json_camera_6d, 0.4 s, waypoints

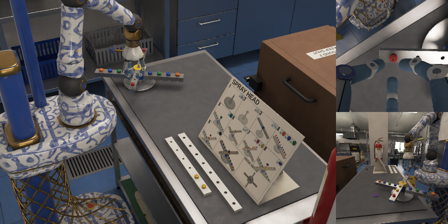R -159 -167 1922, -5 82 57, 59 -43 68, 26, tips 0 -21 146, 18 10 146, -18 11 147. Base. Camera 1206, 0 -79 -61
{"arm": {"position": [-0.159, -0.167, 1.922], "rotation": [-0.803, -0.373, 0.465, 0.594, -0.434, 0.677], "gripper": 0.026, "thumb": [0.000, -0.021, 0.146], "index": [0.018, 0.010, 0.146], "middle": [-0.018, 0.011, 0.147]}, "base": [0.000, 0.000, 0.000]}

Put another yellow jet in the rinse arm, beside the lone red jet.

{"arm": {"position": [-0.154, -0.163, 1.914], "rotation": [-0.803, -0.373, 0.466, 0.594, -0.431, 0.679], "gripper": 0.026, "thumb": [0.000, -0.021, 0.147], "index": [0.018, 0.010, 0.146], "middle": [-0.018, 0.011, 0.147]}, "base": [0.000, 0.000, 0.000]}
